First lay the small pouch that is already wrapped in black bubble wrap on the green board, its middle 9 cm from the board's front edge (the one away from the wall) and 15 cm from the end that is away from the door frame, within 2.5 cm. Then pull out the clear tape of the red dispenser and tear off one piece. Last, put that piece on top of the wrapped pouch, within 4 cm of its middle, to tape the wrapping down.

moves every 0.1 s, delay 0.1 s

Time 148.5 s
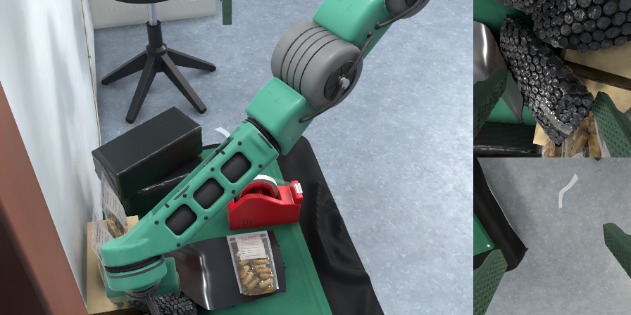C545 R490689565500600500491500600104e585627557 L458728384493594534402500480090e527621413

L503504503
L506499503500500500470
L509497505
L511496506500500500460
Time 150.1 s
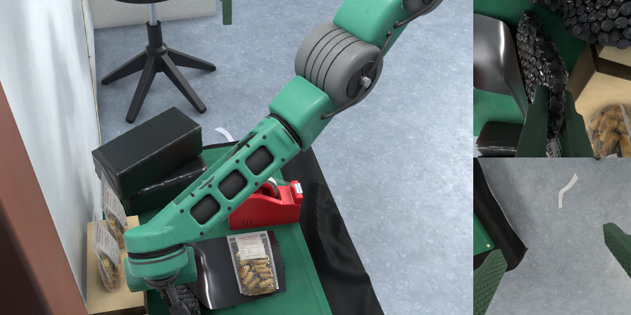C545 R490689565500600500491500600104e585627557 L466727389493594533402500479008e536626420

hold
hold
hold
hold
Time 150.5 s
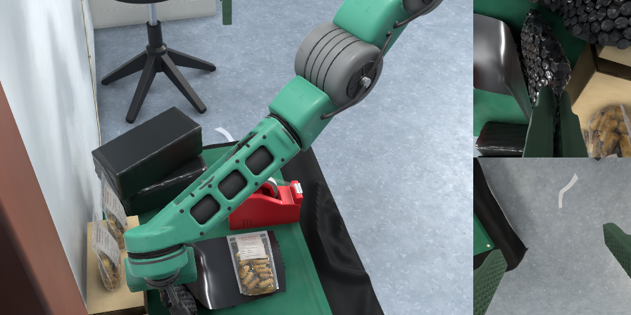C545 R490689565500600500491500600104e585627557 L465727389493594533402500479003e536626420

hold
hold
hold
hold
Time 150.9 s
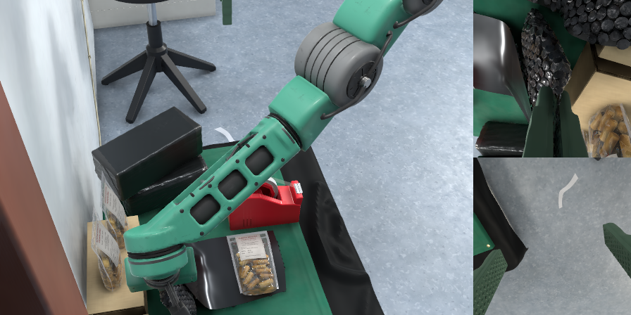C545 R490689565500600500491500600104e585627557 L465727389493594533402500479003e536626420

hold
hold
hold
hold
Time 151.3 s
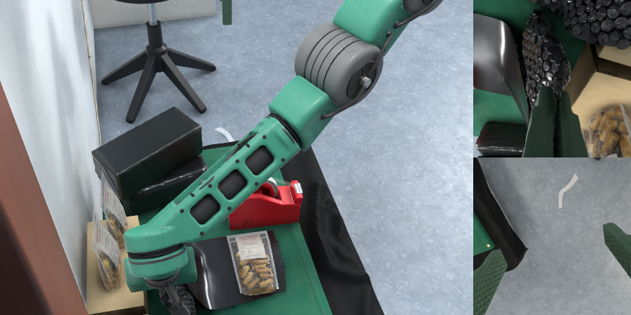C545 R490689565500600500491500600104e585627557 L465727389493594533402500479003e536626420

hold
hold
hold
hold
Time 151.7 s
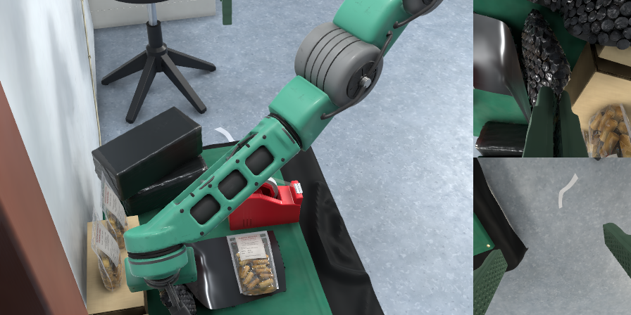C545 R490689565500600500491500600104e585627557 L465727389493594533402500479003e536626420

hold
hold
hold
hold
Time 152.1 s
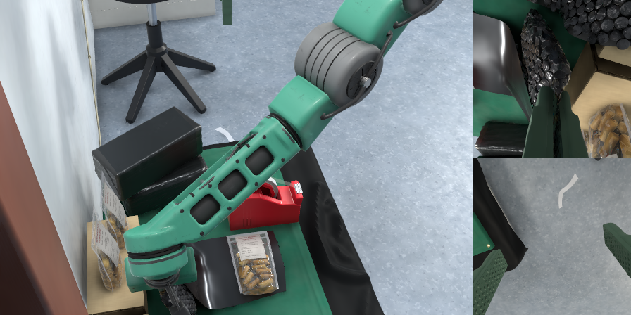C545 R490689565500600500491500600104e585627557 L465727389493594533402500480003e536626420

hold
hold
hold
hold
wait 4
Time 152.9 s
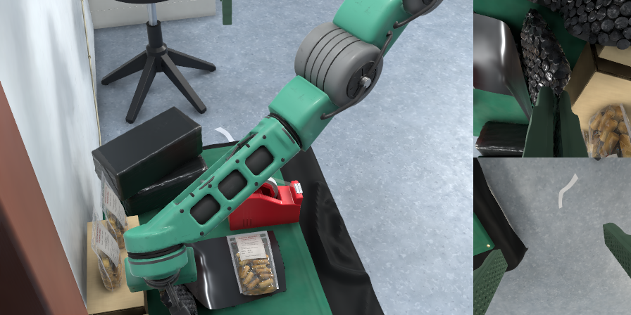C545 R490689565500600500491500600104e585627557 L465727389493594533402500479003e536626420

hold
hold
hold
hold
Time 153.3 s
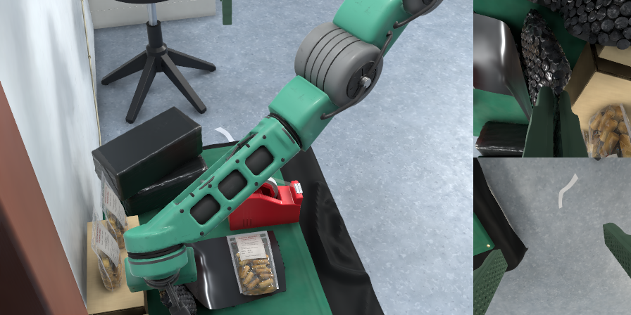C545 R490689565500600500491500600104e585627557 L465727389493594533402500479003e536626420

hold
hold
hold
hold
